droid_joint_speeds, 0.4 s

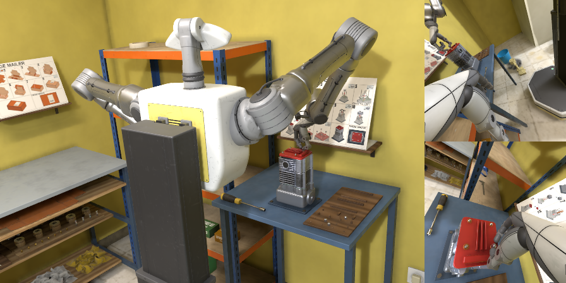R joints 113 43 -138 112 47 -7 68, 615 -69 240, -4 -12 -99, 54 84 -12, 5, tips 17 35 123, 18 67 124, 7 47 80, -11 43 71. L joints 17 102 -67 141 81 -16 -36, 311 359 117, 0 0 -100, -30 95 0, 74, tips 9 10 133, 16 -112 134, 6 -47 81, -11 -43 72. Torso joints 875. Base. Camera -827 -788 817, 73 61 -31, 62 -78 -8

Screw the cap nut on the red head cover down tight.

[-0.13, -0.26, -0.23, -1.00, -1.49, 1.82, 0.19, 0.95, 0.000, 0.000, 0.000, 0.000, 0.000, 0.000, 0.000, 0.000, 0.000, 0.000, 0.000, 0.000, 0.00, 0.00, 0.00, 0.01, -0.04, 0.00, 0.04, 0.29, 0.000, 0.000, 0.000, 0.000, 0.000, 0.000, 0.000, 0.000, 0.000, 0.000, 0.000, 0.000, 0.000, 0.000, 0.000, 0.000]
